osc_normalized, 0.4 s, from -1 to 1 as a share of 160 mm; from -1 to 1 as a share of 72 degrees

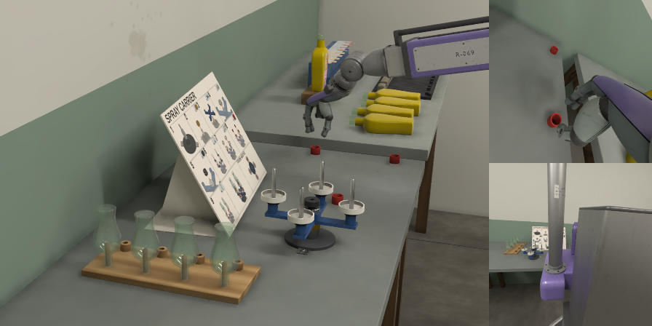R 633 -176 70, 0 0 -100, 86 -50 0, 37, tips 15 21 122, 24 73 123, 6 74 123, -8 31 79, -18 32 70. Base. Camera 207 1932 720, 27 -90 -33, -96 -30 2

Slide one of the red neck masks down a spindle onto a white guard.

[-0.001, 0.002, -0.014, 0.000, 0.000, 0.000, 0.19, 0.000, 0.000, 0.000, 0.000, 0.000, 0.000, 0.000, 0.000, 0.000, 0.000, 0.000, 0.000, 0.000, 0.000, 0.000, 0.000, 0.000, 0.000]
